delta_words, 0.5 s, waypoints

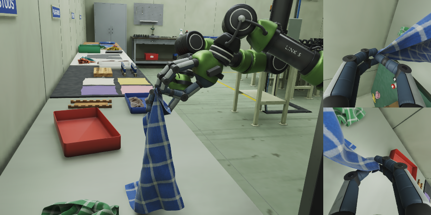R -21 260 856, -70 71 -9, -65 -59 48, 0, tips 0 -7 146, 12 2 147, -12 3 148. L 10 146 643, -87 40 -28, 36 92 19, 0, tips 0 4 142, 12 -7 145, -12 -1 143. Base. Camera 1316, 1 29 96, 100 -4 0

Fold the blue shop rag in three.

R up 33 away 3 tipaway 8 ccw 11 tipleft 8t500523487i500483491m500480489 L right 10 down 15 near 16 tipaway 1 cw 4 tipright 2t500487493i500514494m500509495 B500500500
